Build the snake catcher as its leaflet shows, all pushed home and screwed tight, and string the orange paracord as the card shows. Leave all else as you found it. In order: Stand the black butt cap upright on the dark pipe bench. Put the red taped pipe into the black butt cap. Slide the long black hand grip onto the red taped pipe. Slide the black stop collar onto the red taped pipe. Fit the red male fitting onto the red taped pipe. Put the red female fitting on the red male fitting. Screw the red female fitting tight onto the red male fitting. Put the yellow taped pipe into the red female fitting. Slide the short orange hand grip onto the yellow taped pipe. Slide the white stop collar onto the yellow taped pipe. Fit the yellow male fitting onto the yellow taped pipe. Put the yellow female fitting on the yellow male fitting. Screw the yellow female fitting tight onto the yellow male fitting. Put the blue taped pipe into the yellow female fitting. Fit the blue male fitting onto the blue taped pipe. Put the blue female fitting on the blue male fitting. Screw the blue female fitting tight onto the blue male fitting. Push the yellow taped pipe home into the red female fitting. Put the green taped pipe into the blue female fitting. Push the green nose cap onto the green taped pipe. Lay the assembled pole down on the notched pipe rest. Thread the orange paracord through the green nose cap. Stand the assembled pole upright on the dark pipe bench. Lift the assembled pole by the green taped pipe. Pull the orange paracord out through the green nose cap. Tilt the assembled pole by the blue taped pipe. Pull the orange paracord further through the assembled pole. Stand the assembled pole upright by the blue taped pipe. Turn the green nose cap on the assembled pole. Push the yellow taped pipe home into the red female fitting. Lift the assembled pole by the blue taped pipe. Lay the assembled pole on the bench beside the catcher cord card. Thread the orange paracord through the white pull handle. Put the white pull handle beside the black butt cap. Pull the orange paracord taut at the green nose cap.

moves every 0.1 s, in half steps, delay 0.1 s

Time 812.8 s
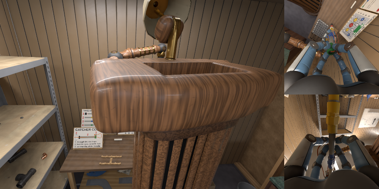C523 R544654544407499463527431433026t500477677i524503678m503523678r479497677e624659466 L542588544500600499400500508022t500517679i520502678m498476679r479498677e454536489

R498516496 L498516495
R498514496e505492511 L498516495
R498512495 L498512496
R500506496 L498506496
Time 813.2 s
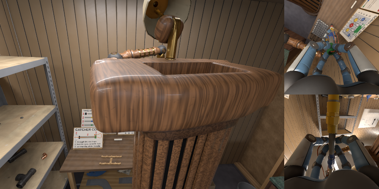C523 R544658544407499463527431433026t500477677i524503678m503523678r479497677e624659466 L542592544500600499400500509022t500517679i520502678m498476679r479498677e454538490

R498502496 L498502495
hold
hold
hold
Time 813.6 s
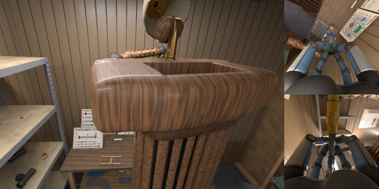C523 R544658544407499463527431433026t500477677i524503678m503523678r479497677e624659466 L542593544500600499400500508022t500517679i520502678m498476679r479498677e454539490

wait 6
R498498495 L498498495
L498500495
R498500495
L498500495
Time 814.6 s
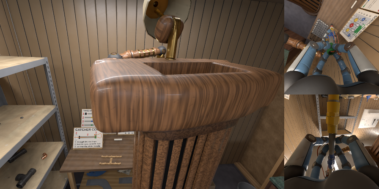C523 R543659544407499463527431433026t500477677i524503678m503523678r479497677e624659465 L542593544500600499400500508022t500517679i520502678m498476679r479498677e453539490

R498502496 L498502495
R500504496 L498504495
R500506496 L498506495e504500500
R498506496 L498506495
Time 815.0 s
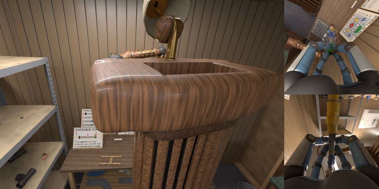C523 R543660544407499463527431433026t500477677i524503678m503523678r479497677e624659465 L542594544500600499400500508022t500517679i520502678m498476679r479498677e453539490

R498506495 L498508496t500479487i472498482m502532481r527502483
R498508495 L498508496m502531481
R498510496 L498508495t500481488i473498483m502530482r525502484
R498508496 L498508495
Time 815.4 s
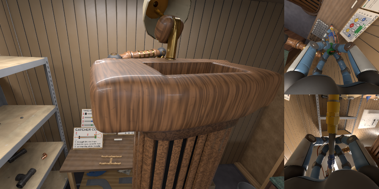C523 R543662544407499463527431433026t500477677i524503678m503523678r479497677e623660465 L542596544500600499400500508022t500517679i520502678m498476679r479498677e453539490

hold
hold
hold
hold
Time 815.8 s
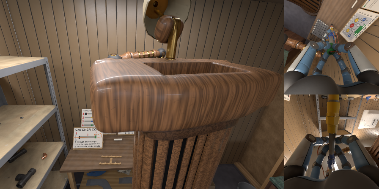C523 R543663544407499463527431433026t500477677i524503678m503523678r479497677e623660465 L542597544500600499400500508022t500517678i520502678m498476679r479498677e453540490

hold
Rt500507497r510505495
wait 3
Rt500504498i494498497m498494497r505502497
R500498496t500501500i499500500m500499500r501500500
Rt500499500i501500500m500501500r499500500
Rt500498500i501500500m500501500r499500500
R498498496t500498499i502500499m500502499r498500499
Rt500498499i502500499m500502499r497501499
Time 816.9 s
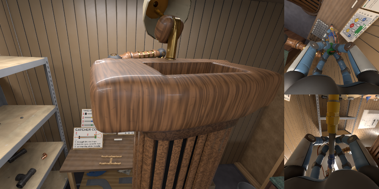C523 R544663544407499463527431433031t500475678i526503678m503525678r477496678e623660465 L542597543500600499400500508022t500517678i520502678m498476679r479498677e453540490

Rt500493500i507499500m499508500r491502500 Lt500478486i470498480m502533479r529501481
Rt500492501i507498501m498508501r491503501 Lt500476484i466498477m502537476r532501478
Rt500494501r493502502 Lt500473482i463498474m502540473r535502475
Rt500498501i503498501m498503501r496502502
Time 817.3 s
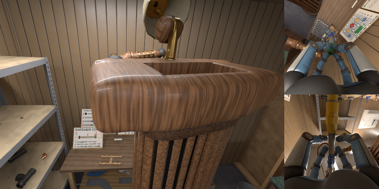C523 R544663544407499463527431433045t500467678i532502678m502532678r469498677e623660465 L542597544500600499400500508021t500517678i519502678m498476679r479498677e453540490

hold
R500500496
R501500497
R501500497
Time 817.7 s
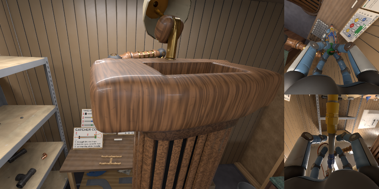C523 R544663544407499463527431433047t500467679i534500679m500533679r466500679e623660465 L542597543500600499400500508021t500517678i519502678m498476679r479498677e453540490

R501500497
hold
hold
R498498495
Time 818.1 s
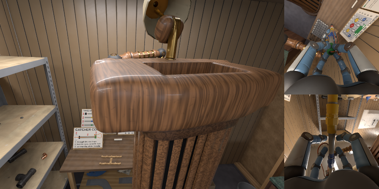C523 R544664544407499463527431433047t500467679i534500679m500533679r466500679e623659466 L542597544500600499400500508021t500517678i519502678m498476679r479498677e453540490

hold
hold
hold
L498498496
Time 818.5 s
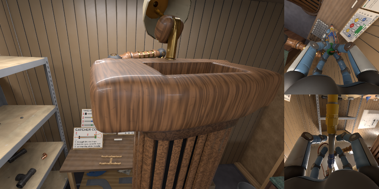C523 R544664544407499463527431433047t500467679i534500679m500533679r466500679e623660465 L542597543500600499400500508021t500517678i519502678m498476679r479498677e453540490

L498500496
L498502495
L498504495
L498504496t500474483i464498475m502539474r534502476
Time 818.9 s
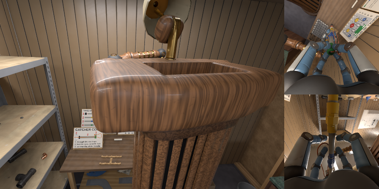C523 R544664544407499463527431433047t500467679i534500679m500533679r466500679e623659466 L542598543500600499400500508021t500516678i519502678m498476679r479498677e453541490

L498508496t500479487i472498482m502532481r527502483
L497512497t500478486i469498480m502534479r530502481
L497516497t500475483i466498476m502538475r533502477
L497520497t500473482i464498474m502540473r535502475
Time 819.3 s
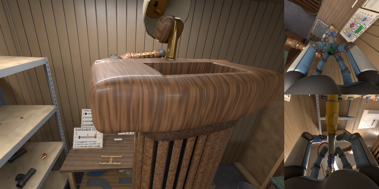C523 R544664544407499463527431433047t500467679i534500679m500533679r466500679e623659466 L542598543500600499400500508021t500517678i519502678m498476679r479498677e453541490

L497524497
L497526497r535502476
L497530497
L497534497
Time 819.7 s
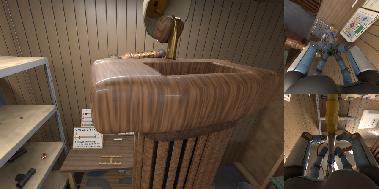C523 R544664544407499463527431433047t500467679i534500679m500533679r466500679e623659466 L542599543501600500400501508021t500516678i519503677m498476679r480498677e453542491

hold
L497500499500500500500
hold
hold
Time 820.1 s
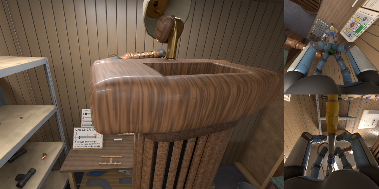C523 R544664544407499463527431433047t500467679i534500679m500533679r466500679e623659466 L542598544501600500400501508021t500516678i519503677m498476679r479498677e453542491

hold
L496504491
hold
hold
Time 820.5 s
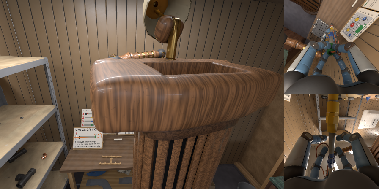C523 R544664544407499463527431433047t500467679i534500679m500533679r466500679e623660466 L542598544501600500400501508021t500516678i519503677m498476679r479498677e452542491

hold
hold
hold
hold
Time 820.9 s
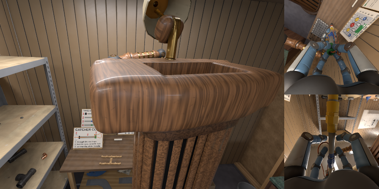C523 R544664544407499463527431433047t500467679i534500679m500533679r466500679e623659466 L542598544501600500400501508021t500516678i519503677m498476679r479498677e452542490

hold
hold
hold
hold
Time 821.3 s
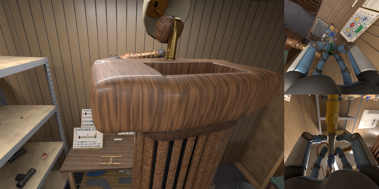C523 R544664544407499463527431433047t500467679i534500679m500533679r466500679e623659466 L542598544501600500400501508021t500516678i519503677m498476679r479498677e452542490

hold
hold
hold
hold
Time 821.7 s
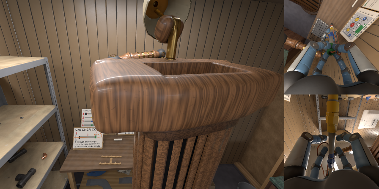C523 R544664544407499463527431433047t500467679i534500679m500533679r466500679e623659466 L542598544501600500400501508021t500516678i519503677m498476679r479498677e452542490

hold
Rt500495500i505500500m500505500r495500500 L496504495499500503500
R501498497499500498500t500490500i510500500m500511500r490500500
Rt500489500i510500500m500511500r490500500
R501498497497500499500t500493500
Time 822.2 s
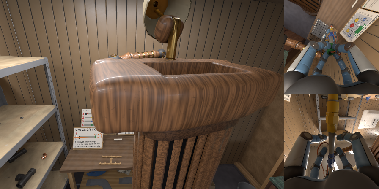C523 R544664544407499463527431433056t500462679i537500679m500537679r463500679e623659466 L542598544500600499400500508021t500516678i519503677m498476679r479498677e453542491

R501498497497500497500
R501500497
R498508496r499500500
R498520496
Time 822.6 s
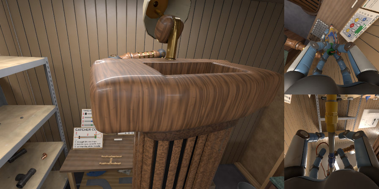C523 R545664544407500463526429434070t500455679i544500679m500545679r456500679e624659466 L542598544500600499400500508021t500516678i519503677m498476679r479498677e453542491

R498534496
R498546496
R498554496
R498556496e497492519
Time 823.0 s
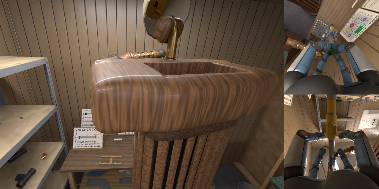C523 R545671544407500463526429434070t500455679i544500679m500545679r455500679e622660466 L542598544500600499400500508021t500516678i519503677m498476679r479498677e453542491

R498556496e498490521
R498560496r506494498e495492522
R497560497r515488497e491492524
R497554499r515489496e491492524
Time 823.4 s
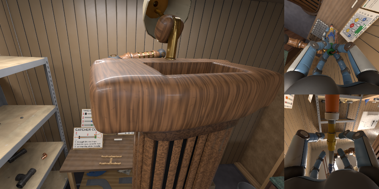C523 R545684544407499463527430434070t500455679i544500679m500545679r444508681e621659469 L542598543500600499400500508021t500516678i519503677m498476679r479498677e453542491

R499538498r504499499e495490522
R498524496r499501500 L498504495
R498510496r498502501
hold
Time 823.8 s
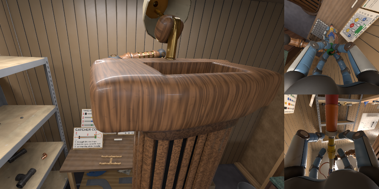C523 R545693544407499463527429434070t500455679i544500679m500545679r457499678e619658472 L542598544500600499400500508021t500516678i519503677m498476679r479498677e453542491

hold
hold
hold
R498498496
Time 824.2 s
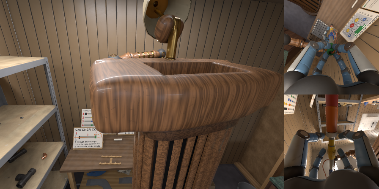C523 R545694544407500463526429434070t500455679i544500679m500545679r455500679e619658472 L542598543500600499400500508021t500516678i519503677m498476679r479498677e452542491

hold
hold
hold
hold
